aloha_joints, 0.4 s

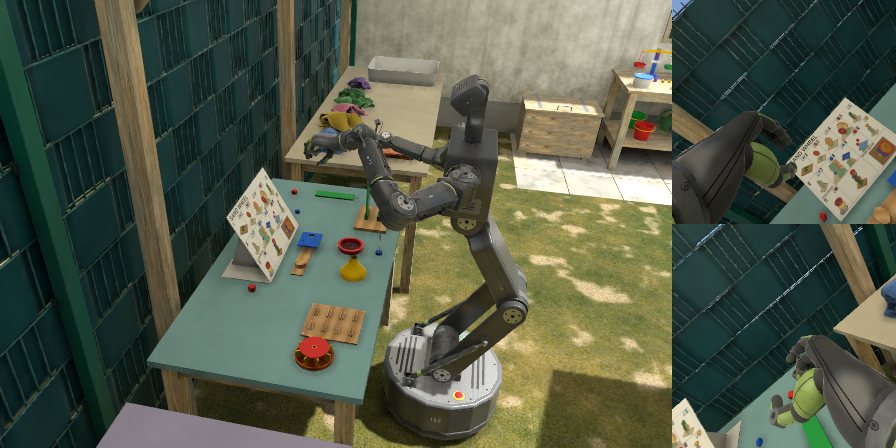R joints 16 46 7 71 105 -33 15, 602 -472 234, 64 74 -22, 76 -64 6, 36, tips 15 11 112, 15 82 113, 6 44 74, -10 40 66, -21 39 60. L joints 98 60 -66 115 63 -67 39, 536 210 476, 46 -6 -88, -84 29 -46, 27, tips 15 -26 124, 24 -68 126, 6 -68 125, -9 -40 66, -21 -39 60. Torso joints 463. Base. Camera 81 1902 1282, 19 -83 -52, -97 -23 2
[1.704, 1.048, -1.159, 2.011, 1.103, -1.170, 0.685, 0.28, 0.015, -0.026, 0.124, 0.024, -0.068, 0.126, 0.006, -0.068, 0.125, -0.009, -0.040, 0.066, -0.021, -0.039, 0.060, 0.283, 0.798, 0.118, 1.243, 1.836, -0.582, 0.261, 0.38, 0.015, 0.011, 0.112, 0.015, 0.082, 0.113, 0.006, 0.044, 0.074, -0.010, 0.040, 0.066, -0.021, 0.039, 0.060, 0.463, 0.000, 0.000, 0.000]

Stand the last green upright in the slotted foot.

[1.705, 1.049, -1.158, 2.012, 1.104, -1.170, 0.685, 0.28, 0.015, -0.026, 0.125, 0.024, -0.068, 0.126, 0.006, -0.068, 0.125, -0.009, -0.040, 0.066, -0.021, -0.039, 0.060, 0.521, 0.853, -0.259, 1.250, 1.580, -0.748, 0.645, 0.38, 0.015, 0.011, 0.112, 0.015, 0.082, 0.113, 0.006, 0.044, 0.073, -0.010, 0.040, 0.066, -0.021, 0.039, 0.060, 0.463, 0.000, 0.000, 0.000]
